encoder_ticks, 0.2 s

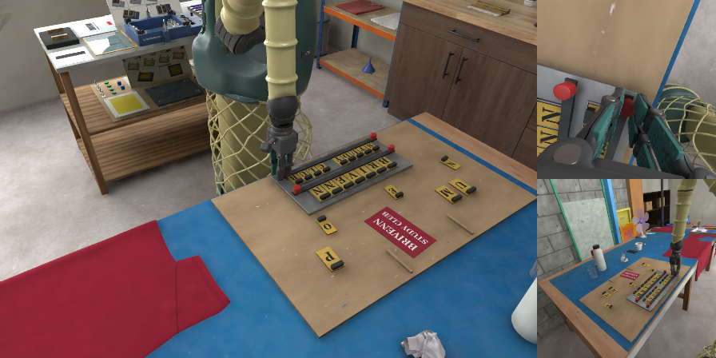R joints 149 16 -25 139 1 -7 76, 434 -431 56, 0 0 -100, -96 29 0, 18. Torso joints 604. Base. Camera 1056 -1213 845, -50 58 -64, 76 65 0
3746,2235,1759,3625,2058,1969,2912,18,604,0,0,2048

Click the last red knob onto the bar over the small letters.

3746,2234,1760,3623,2059,1966,2912,0,605,0,0,2048
